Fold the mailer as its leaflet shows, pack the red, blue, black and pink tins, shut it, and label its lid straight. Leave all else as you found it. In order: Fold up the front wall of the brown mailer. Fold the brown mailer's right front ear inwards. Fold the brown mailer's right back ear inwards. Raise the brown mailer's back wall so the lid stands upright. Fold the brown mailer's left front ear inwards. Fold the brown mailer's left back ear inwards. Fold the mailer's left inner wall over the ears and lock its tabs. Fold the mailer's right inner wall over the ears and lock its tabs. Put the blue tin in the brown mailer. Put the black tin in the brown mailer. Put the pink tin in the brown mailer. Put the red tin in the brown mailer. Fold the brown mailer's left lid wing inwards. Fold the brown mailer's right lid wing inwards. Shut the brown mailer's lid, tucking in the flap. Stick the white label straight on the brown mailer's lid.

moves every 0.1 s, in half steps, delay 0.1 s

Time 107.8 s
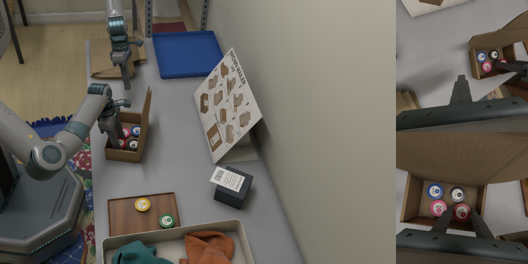C548 R453818517522597498491500400055e410748438 L455797576515595473488474404000e417713672

R499522498500500500510
hold
hold
hold
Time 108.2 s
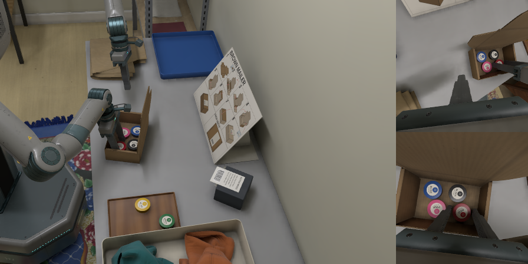C548 R453823517522597498491500400065e408751439 L455797576515595473488474404000e417713672

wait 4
R498500497
hold
hold
hold
R499510498e504494502 L534510492499500508500
R499520498e502498503 L571518485496502515500
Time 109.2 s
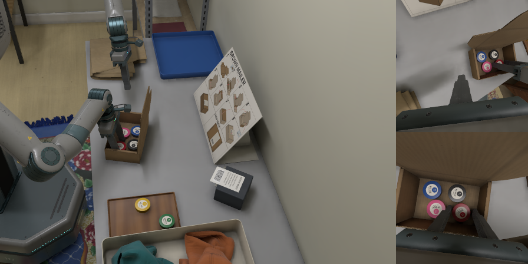C548 R453823516522597498491500400065e408751438 L455797576515595473488474404000e417713672

R499530498 L603524478494504522500
R499536498 L617526476492504523500
L621520475493502520500
L616516471492502516500
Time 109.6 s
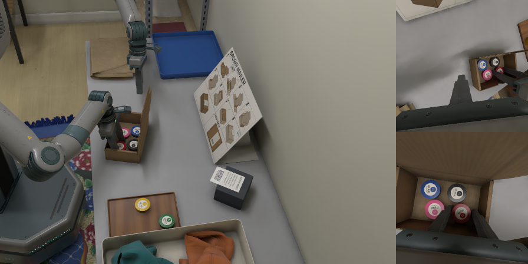C548 R453826516523597498491500400065e408751439 L470801573503595470490470405000e423713665

L593510448493500510500
L559508429495500506500
L512504439
L472502466e505496494
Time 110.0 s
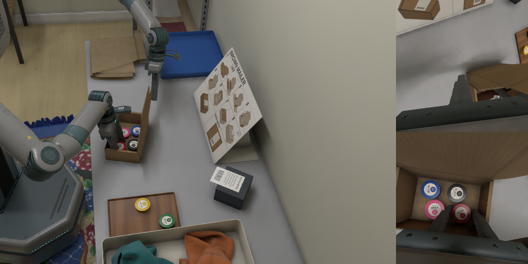C548 R453826516523597498491500400065e408751439 L483802566497594466491466406000e431717652

R497524500 L443502487e489492523
R497524500 L428502486499500498500e484492532
L429502481500500490500
L435500466499500481500
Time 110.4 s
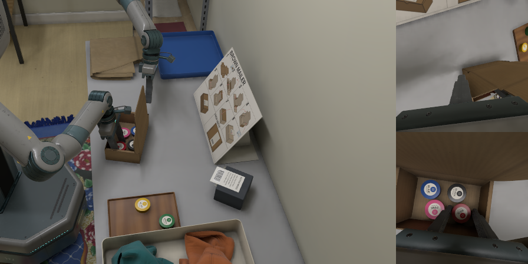C548 R453826516523597498491500400065e408751439 L476802563498594466492466406000e431717652

L445500453498500474500
L460500443496500471500
L477500435495500469500
L490502430495502469500
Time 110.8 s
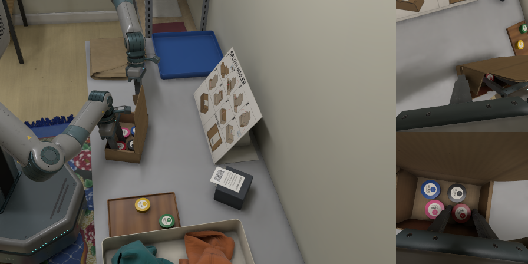C548 R453826516522597498491500400065e408751439 L469802557509594466488467406000e429718655

L506502431495502469500
L519500431496502471500e514522462
L529500441496500478500
L533500453
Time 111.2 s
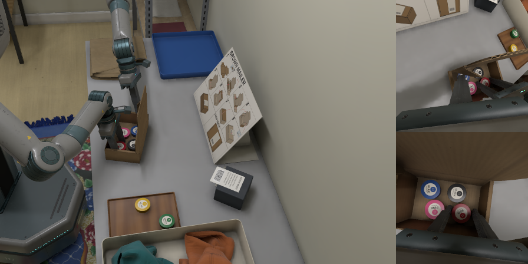C548 R453826516523597498491500400065e408751439 L470802546526590464481468407000e430722651

L530500470
L521500482
hold
L502502499
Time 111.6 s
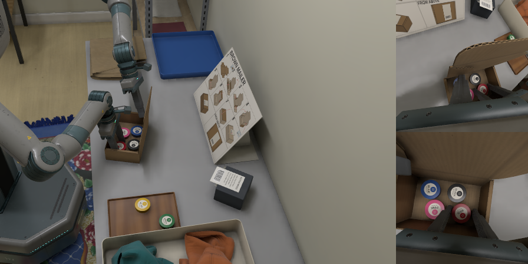C548 R453826516523597498491500400065e408751439 L474802541529588463480468407000e432724646

L479500508497502502500
L453498520495506506500
L431498541498516507500
R499518498 L424498562504528505500e473466567
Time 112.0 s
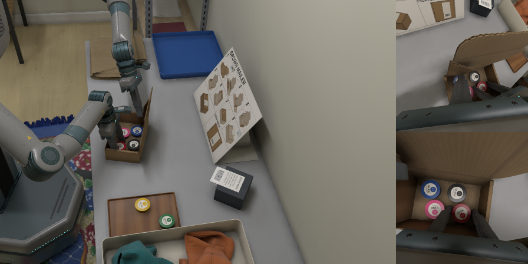C548 R453826516522597498491500400065e408751439 L471802542528588462480467408000e431724647

R499488498 L433500577508538501500
R497452500 L446504582512546499540
R497414500508498501500e514460472 L468506564514554495540
R494384499516496501500e513446453 L481508539516562491540
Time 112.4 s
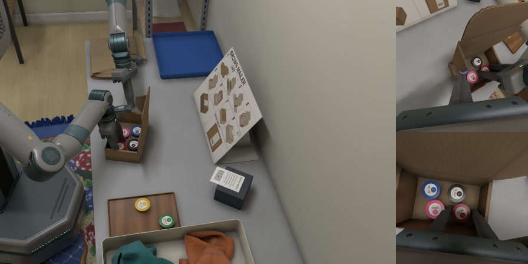C548 R453823516522598498491500400065e408751439 L460802554519590461462470413015e427719658

R491386484524496505500e499444431 L493508518518568487530
R492400466528494507460e482448416 L500510507519572486540
R503432433527496510460e463452400 L502512503518574484528
R516462404526496511460e451454394 L506512501516574485500
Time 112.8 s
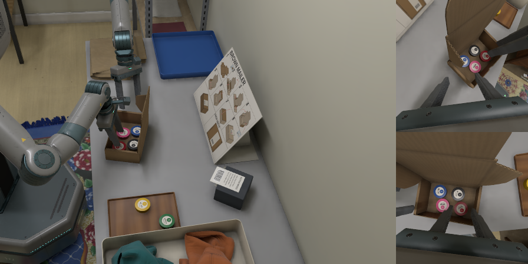C548 R452805514520598510493512401041e409743430 L459803558511592464431480430089e428712659

R529484384522496513474 L504512499515574486500
R538494377520498513500 L504512499512574486500
R552498379520498513500 L505512496512574486500
R565500387520498513500 L505514496510574487500
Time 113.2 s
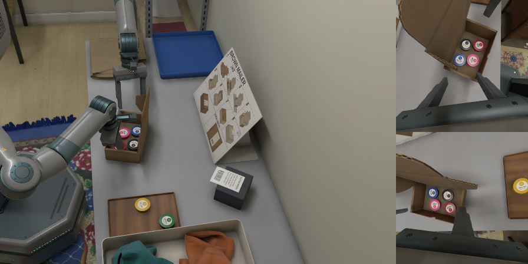C548 R457802497513597522494523403000e401737414 L460804558504595468408491462089e432708654

R588502410518500514500 L506514495510574487500e526482458
R600502441517500512500 L505514494510572487500e527482455
R594502495513500510500 L504522495507554490500
R575502541 L503530498
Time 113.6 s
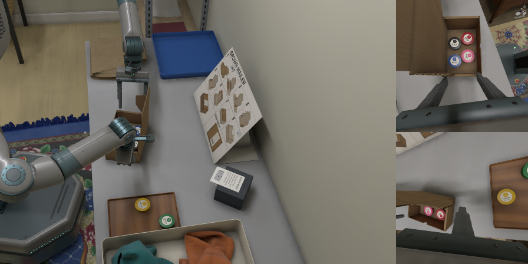C548 R471802483505595532492532406000e399733409 L461806557499596473400498500089e436706649

R544502552504500502500 L500540500
R517502540 L497546502
R485500516 L496536501
R459502505
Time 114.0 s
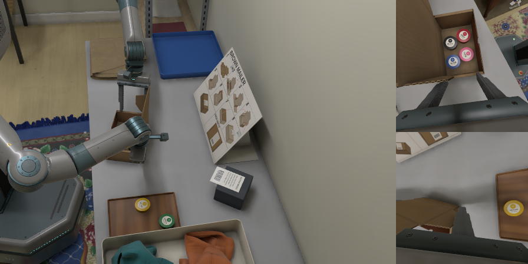C548 R478802490503594534492534406000e406733417 L462811556498596473400500509089e437708645

R440504507
R432506516499500498500
R435504530498500491500
R442502543497500482500
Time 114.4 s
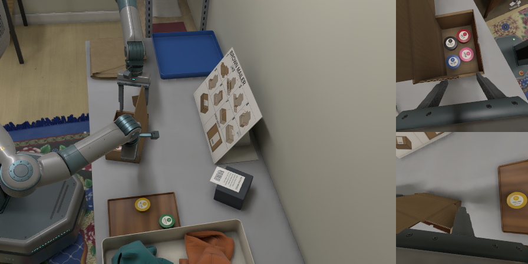C548 R469802491504594534492534406000e402734414 L462811556498596473400500509089e437709646

R457500557498498474500e480512487
R473500565499498471500
R491500569499498468500
R507500570499500468500
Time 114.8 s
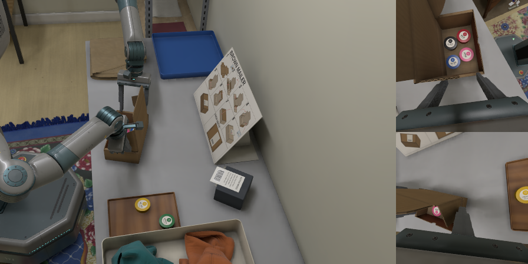C548 R463802499517593532496533406000e398737411 L462811556497596473401500510089e437709646

R523500568499500468500
R534498562499500471500
R539500553499498478500
R541500539
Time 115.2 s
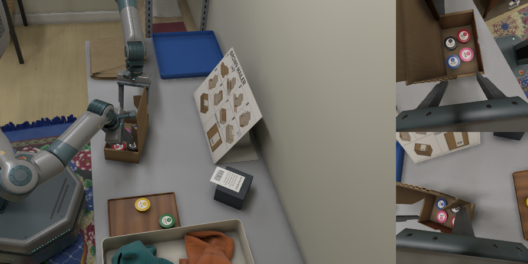C548 R465802507530590531501532405000e399741415 L462811556498596473401500510089e437709646

R535502524
R527502513
hold
R503500500
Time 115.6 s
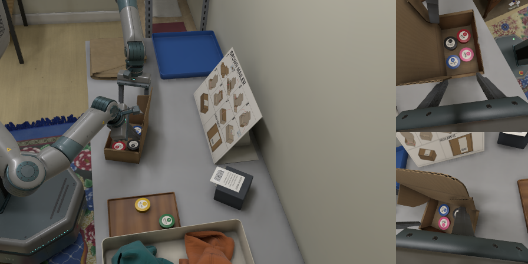C548 R471802512535588531503532405000e402743420 L462811556498596473400500510089e437709646

R474498499
R446494500499498498500
R417486509490488497500e491492484
R405472520479474495530e512478496
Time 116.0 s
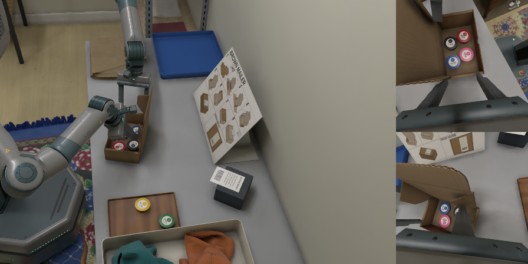C548 R468802512535588531504532405000e401743419 L462811556498596473400500510089e437709646

R420454530465452493500
R445440533455432493500
R466430535448418494500
R481424534445410496532
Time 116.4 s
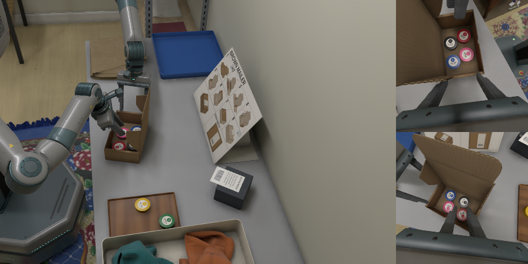C548 R455794517532592524529514405030e404739420 L462811556498596473400500510089e437709645

R491422534446406498500
R499420533449404498500
R509420533453404500500
R517420532457404502500e572384574
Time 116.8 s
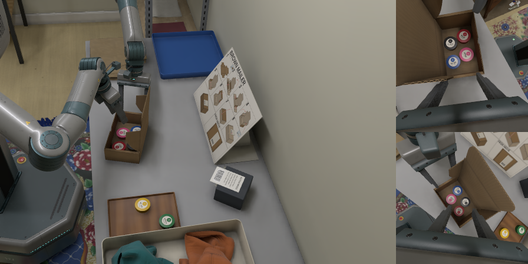C548 R454782522526596511572489431062e419724430 L462811556498596473400500510089e437709646

R522420533458402504500e564382577
R523424531461406504500
R518444521470432503500
R510468510481460501500
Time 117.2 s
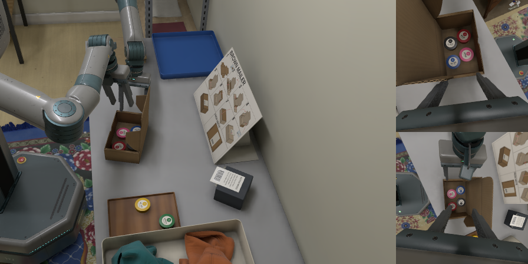C548 R457769527521598501596480479062e430707441 L462811556498596473400500510089e437709645

R505488504493484500500
hold
hold
R499502498
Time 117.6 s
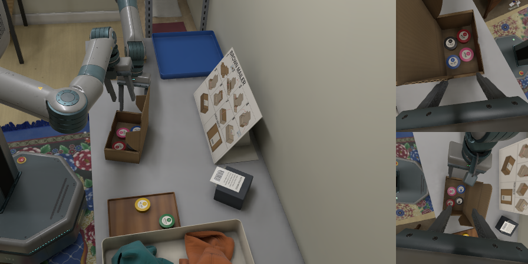C548 R458767528521598498597479491062e432701446 L462811556498596472400500510089e437709646

R503498498
R529478496
R560458493
R594456490
R616470489
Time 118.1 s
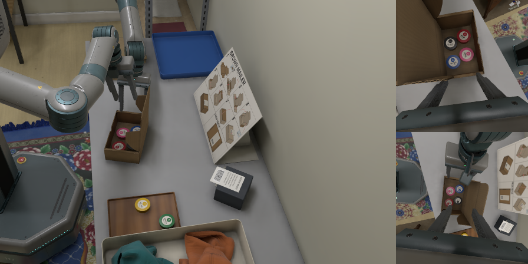C548 R461764528521598498597479491062e432699446 L462811556498596472400500510089e437709646

R631486485
R629500486
R596510489
R555518494
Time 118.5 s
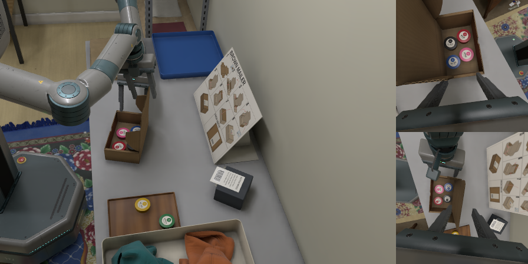C548 R480760526520598498598480491062e434697449 L462811556498596472400500510089e437709646

R518522497500500493500
R493520500500500490500
R460518503498500484500e493500478
R432518506499500481500e490506470
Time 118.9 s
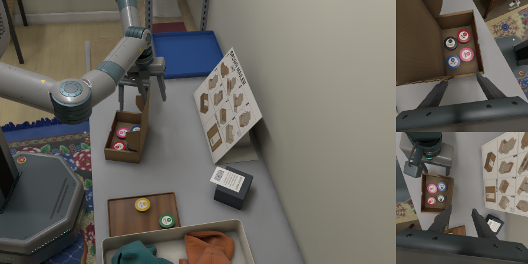C548 R486762526522597498597478491062e434698450 L462811556498596472400500510089e437709646

R422528506497500480500e491510474
R428538506498500484500
R441554504500500497500
R452566503502500509500
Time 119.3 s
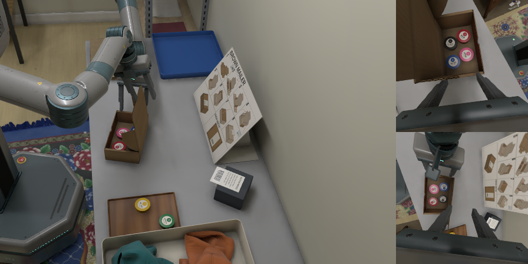C548 R476762527532595497594468491062e433698447 L462811556498596473400500509089e437709645

R466578501502500523500
R473576500503500530500
R478568501503500535500
R482564499503500535500
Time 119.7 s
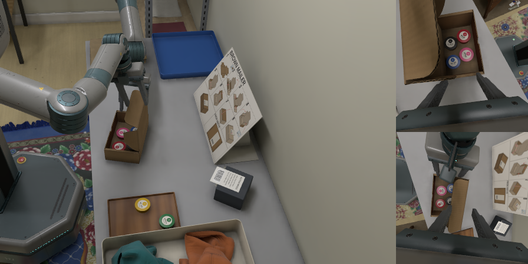C548 R469772527523597498597477491062e432704447 L462811556498596472400500509089e437709646

R483560500504500532500
R484556499503500528482
R483550500501500519500
R483542500500500510488
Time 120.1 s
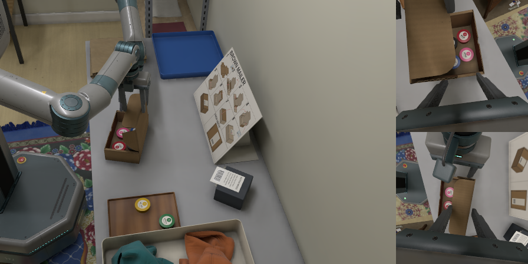C548 R467780527505600500599495491046e432709449 L462811556498596472400500509089e437709646

R476534501500500497500
R466534501499500486497
R458536501497500475500
R451544501496500468500
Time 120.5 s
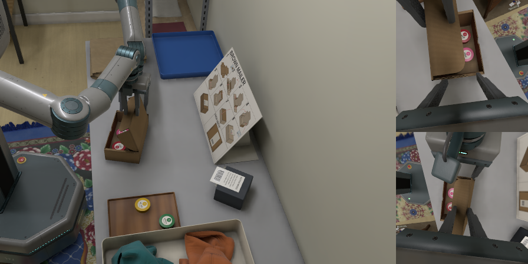C548 R464785528503600500600497491033e431712449 L462811556498596472400500509088e437709646

R450552503495500464500
R451558501496500461500e489534496
R457562502495500459500
R464562502496500461503
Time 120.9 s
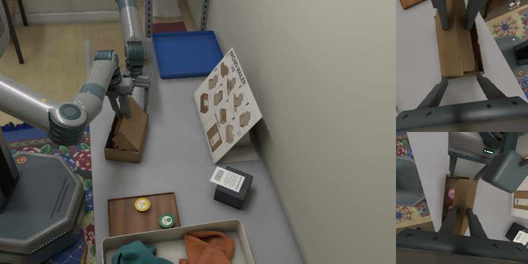C548 R456791528522598498597478491033e429717447 L462811556498596472400500509088e437709645

R471560501497500465500
R478556501497500470500
R483552500498500477500
R487548500499500481503
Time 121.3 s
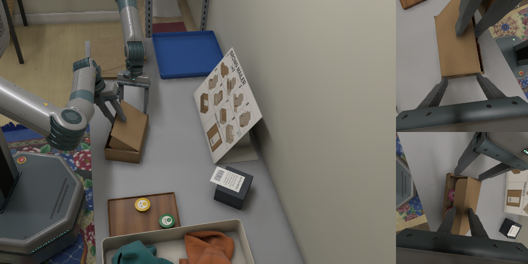C548 R451799529541591496591459492037e427724448 L462811556498596472400500509088e437709646

R492542499499500488500
R494536499
R496526498500500510500
R496518498503500528517
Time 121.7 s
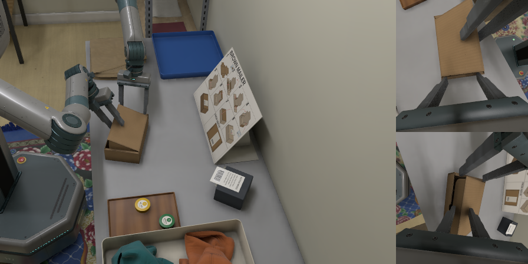C548 R449805529549587496587451492041e426730450 L462811556498596472400500509088e437709645

R490514500504500542500
R480514500506500548500
R472520503505500551500e506478491
R472524503506500548500
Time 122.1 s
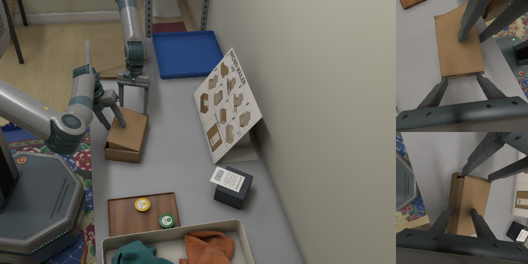C548 R448807529534594497594466491059e426728448 L462811556498596472400500509088e437709646

R477530502504500539500
R484532502503500528500
R490526500
hold
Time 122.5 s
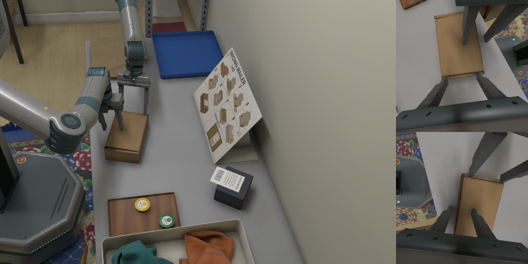C548 R445811529512599499599488491059e426727448 L462811556498596472400500509088e437709646

hold
R497506500
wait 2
R497488500 L495502504
R499468498501500502472 L495478506503498500460
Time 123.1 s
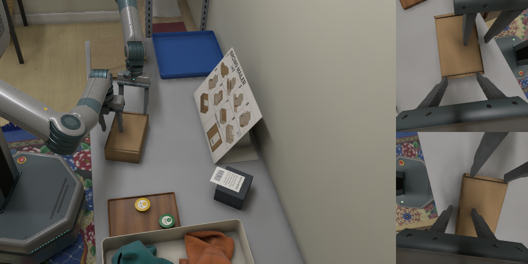C548 R444812529510600499599490491059e426728448 L462811556498596472400500509088e437709646

R510436493499502498500 L496446518500498500460
R526414485498502494500 L496418528493498500460e483448550
R555424470496506488500 L493414545481500501460
R585450454496508481500 L489428553471500501461
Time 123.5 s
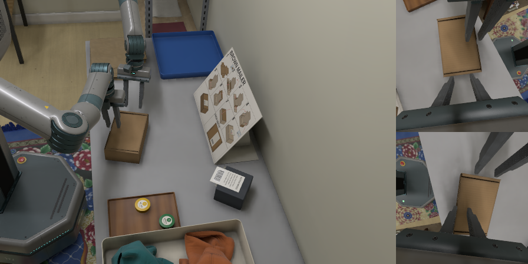C548 R446803528510599499599489490031e427724447 L462803559498596471400500509049e436705649

R609476442495512476500 L492456543474500502500
R621488438494512475500e501470477 L496478525
R624492436493512473500e501472482
R624494433493512473500e502474486
